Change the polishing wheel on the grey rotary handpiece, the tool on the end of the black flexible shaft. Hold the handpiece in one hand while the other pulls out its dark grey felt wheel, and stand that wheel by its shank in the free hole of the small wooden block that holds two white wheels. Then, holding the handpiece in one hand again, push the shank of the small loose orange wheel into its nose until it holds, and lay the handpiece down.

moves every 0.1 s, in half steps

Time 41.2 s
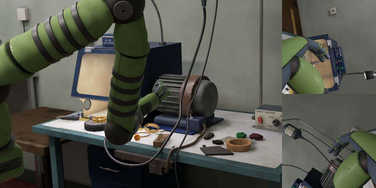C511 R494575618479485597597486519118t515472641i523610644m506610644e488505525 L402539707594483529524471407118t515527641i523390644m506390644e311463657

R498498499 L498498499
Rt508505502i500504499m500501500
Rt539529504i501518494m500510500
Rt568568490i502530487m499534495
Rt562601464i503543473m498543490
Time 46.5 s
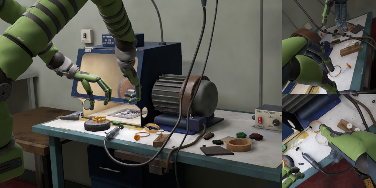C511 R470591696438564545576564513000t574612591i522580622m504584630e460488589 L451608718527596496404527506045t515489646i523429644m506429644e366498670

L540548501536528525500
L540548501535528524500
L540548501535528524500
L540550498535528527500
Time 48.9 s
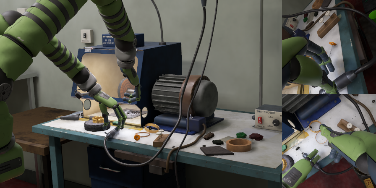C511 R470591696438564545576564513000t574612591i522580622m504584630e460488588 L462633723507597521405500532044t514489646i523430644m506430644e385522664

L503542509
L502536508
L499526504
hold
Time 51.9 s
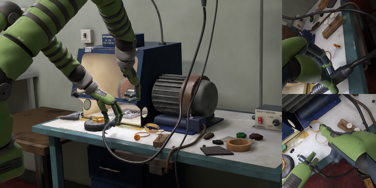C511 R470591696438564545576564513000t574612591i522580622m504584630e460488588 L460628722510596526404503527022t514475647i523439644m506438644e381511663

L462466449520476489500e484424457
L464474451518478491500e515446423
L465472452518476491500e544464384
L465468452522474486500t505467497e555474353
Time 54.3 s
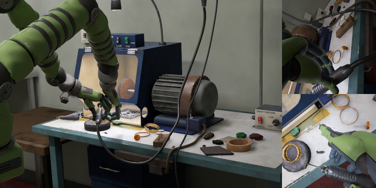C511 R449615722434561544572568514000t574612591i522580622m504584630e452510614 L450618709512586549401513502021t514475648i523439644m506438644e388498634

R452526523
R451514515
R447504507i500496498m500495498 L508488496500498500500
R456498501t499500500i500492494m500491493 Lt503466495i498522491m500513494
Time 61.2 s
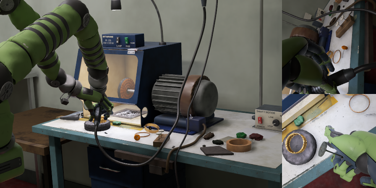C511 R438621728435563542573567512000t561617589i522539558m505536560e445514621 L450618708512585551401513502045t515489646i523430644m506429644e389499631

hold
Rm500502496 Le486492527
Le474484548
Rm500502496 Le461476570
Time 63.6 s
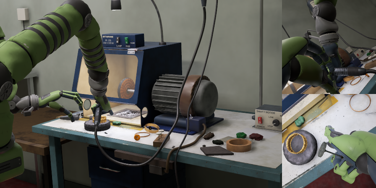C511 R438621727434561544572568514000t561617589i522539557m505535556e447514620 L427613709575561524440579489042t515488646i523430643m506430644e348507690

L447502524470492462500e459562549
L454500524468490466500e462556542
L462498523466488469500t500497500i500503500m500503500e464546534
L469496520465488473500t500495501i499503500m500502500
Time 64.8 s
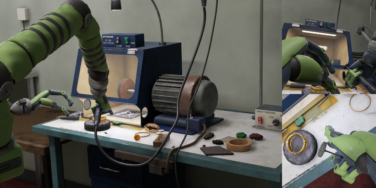C511 R438621727434561544572568514000t561617589i522539557m505535556e447514620 L419610719588546510475565428035t515484647i523434644m506434644e332516700

L506486519453486494500
L506488519452484496500
L506488519452484496500
L506486519452484496500
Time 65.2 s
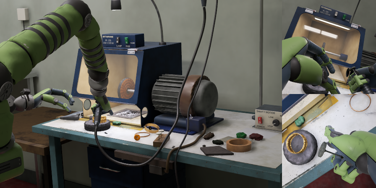C511 R438621727434561544572568514000t561617589i522539557m505535556e447514620 L420609722589545505483544412035t515484647i523434644m506434644e328512699

L506488519453484494500
L506486519453486494500
L506488519453486494500
L506486519452486496500
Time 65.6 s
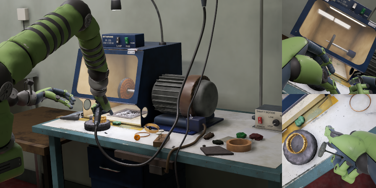C511 R438621727434561544572568514000t561617589i522539557m505535556e447514620 L421607725590543501490523403035t515484647i523434644m506434644e325508698

L506486519452484496500
L507488517452484496500
L509488516452484496500
L513488514453484497500
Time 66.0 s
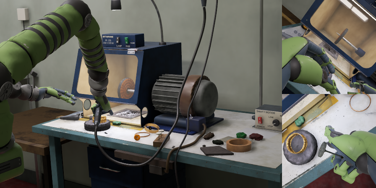C511 R438621727434561544572568514000t561617589i522539557m505535556e447514620 L423605728591540497500493400035t515484647i523434644m506434644e321504697

L515488513453484497500i500501500
L519490511454482500500t500496500i500503499m500501499
L522490508454482500500t500500499i500501500m500501500
L524490507454482500500t500496501i500502500m500502500
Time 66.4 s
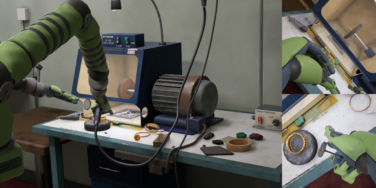C511 R438621727434561544572568514000t561617589i522539557m505535556e447514620 L426604730592539496509468406033t515483647i523435643m506435643e321501695

L527490504454482500500t500501500i500499501m500500501
L530490502453482501500
L534492499453482501500
L537492499454482503500
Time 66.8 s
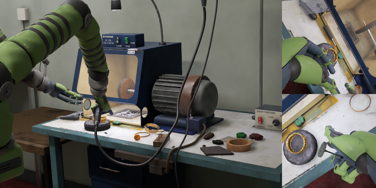C511 R438621727434561544572568514000t561617589i522539557m505535556e447514620 L431603731593538495518445419033t515483647i523435644m506435644e323498693

L537492499454480503500
L537492496454480503500
L539492496453480504500
L538492497453482504500
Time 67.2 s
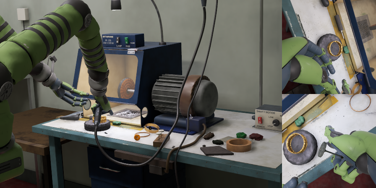C511 R438621727434561544572568514000t561617589i522539557m505535556e447514620 L436602731593537496526428435034t515483647i523435644m506435644e331494688

L536490498459484503500
hold
L511494498486494500500
hold
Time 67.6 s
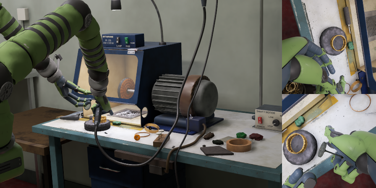C511 R438621727434561544572568514000t561617589i522539557m505535556e447514620 L440601731593538495531418451034t515483647i523435644m506435644e340492683

hold
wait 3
L501498496
hold
hold
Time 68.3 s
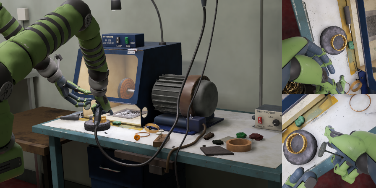C511 R438621727434561544572568514000t561617589i522539557m505535556e447514620 L441601731593537495531418452034t515483647i523435644m506435644e340492683

hold
L518506495t500501500i500499500m500499500
L535516492
L545520492499500502500
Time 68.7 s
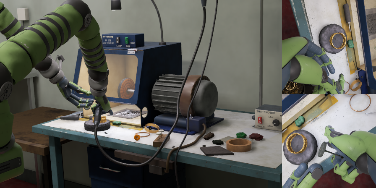C511 R438621727434561544572568514000t561617589i522539557m505535556e447514620 L444603730593537495531418452035t515484647i523434644m506434644e342493683

L542518492t500501500
L536514493
L531510494
L522508496
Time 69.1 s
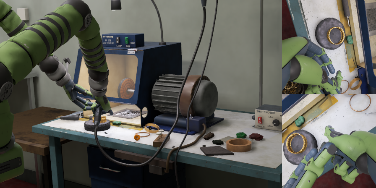C511 R438621727434561544572568514000t561617589i522539557m505535556e447514620 L449606730592538495531418452036t515485647i523434644m506434644e349496681

hold
L504500498
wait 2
Lt500495500i500506500m500506500
hold
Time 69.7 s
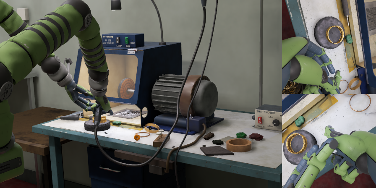C511 R438621727434561544572568514000t561617589i522539557m505535556e447514620 L450606730592538495531418452034t515484647i523435644m506435644e351497681

Li500506500m500506500
Lt500495500i500506500m500506500
Lt500501500i500506500m500506500
Lt500501500i500506500m500506500
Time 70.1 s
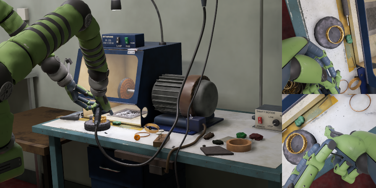C511 R438621727434561544572568514000t561617589i522539557m505535556e447514620 L450606730592538495531418452022t515480647i523443645m506444644e351497681

Li500501499m500506499
Li500499499m500506500
Lm500505500
Lm500505500
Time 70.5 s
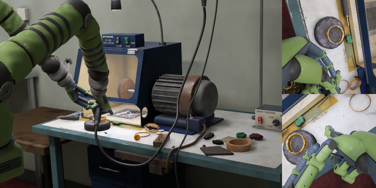C511 R438621727434561544572568514000t561617589i522539557m505535556e447514620 L450606730592538495531418452019t515481647i523443644m506451644e351497681

Lt500498500i500502499m500501499
Lt500494501i499504499m500501499
Lt501491500i499506498m500501498
Lt501490500m500502498
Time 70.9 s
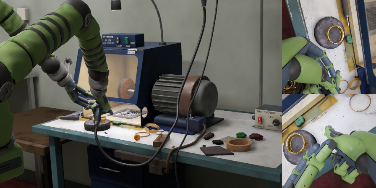C511 R438621727434561544572568514000t561617589i522539557m505535556e447514620 L450606730592538495531418452017t515480647i523444644m506452644e351497681

Li499506498m500503498
Lt500491500i499507498m500505499
Rt499501500 Lt500491501i499507498
Rt498501500i500502500m500501498 Lt501489500i499507498m500506498
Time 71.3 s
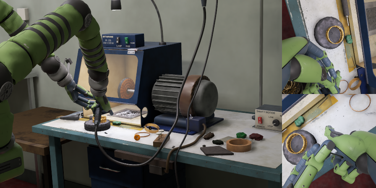C511 R438621727434561544572568514000t561617589i522539557m505535555e447514620 L450606730592538495531418452012t514476647i523448643m506452644e351496681

Lt501488500m499507497
Lt501488500
Rt501500500 Lt501487500i499506498m499509496
hold
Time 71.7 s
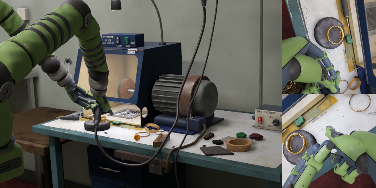C511 R438621727434561544572568514000t559618589i522538557m505535556e447514620 L450606730592538495531418452008t515474647i523450643m506452644e351496681

hold
R499498494 L500496500
R498500492i500501501m500501501 L499494504
R498502489 L500492507
